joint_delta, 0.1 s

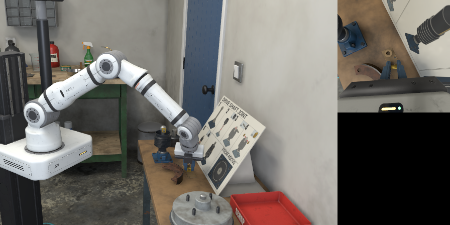R joints -12 50 79 29 58 65, 656 219 21, -14 39 -91, 94 34 0, 16. Torso joints 453. Camera 1177 -907 648, -46 83 -30, 87 50 4

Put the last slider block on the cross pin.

R500498499499503502484
